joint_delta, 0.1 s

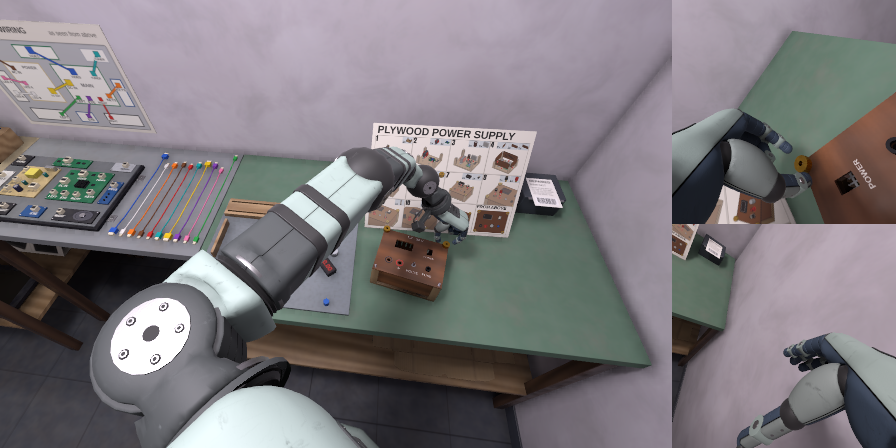R joints 166 -1 -85 100 -79 -37 -11, 332 -453 549, 0 0 -100, 100 0 0, 81, tips 13 -10 103, 18 89 104, 3 90 105, -11 90 102. L joints 92 5 -13 43 -48 -18 -32, 634 164 111, 0 -1 -100, -55 83 -1, 16, tips 13 -19 105, 13 -60 106, 5 -37 61, -8 -34 56. Torso joints 839. Base. Head 43 52. Camera 110 51 765, 45 42 -79, 69 -73 0

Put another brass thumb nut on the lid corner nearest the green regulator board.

R501499499501500500500500 L581491437679461580437501t500500500i500501500m500500501r500500500 B500500500
